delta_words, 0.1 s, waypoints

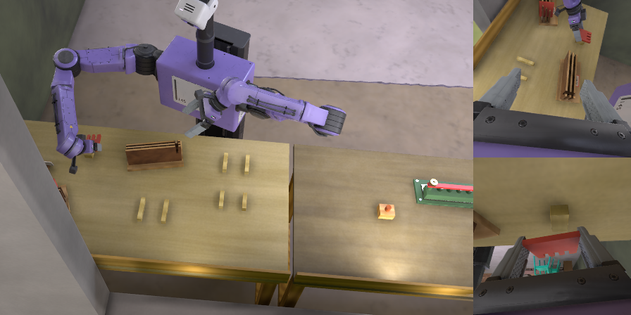R -495 1591 1089, 6 84 54, -100 8 -2, 76. L -89 1301 1010, -71 69 -12, -14 2 99, 94. Base. Camera 1666, 5 83 56, 100 -6 0

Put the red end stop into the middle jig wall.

R right 34 up 55 near 1 tipnear 8 ccw 9 tipright 9 close 10 L right 0 tipaway 0 open 1 B500500499
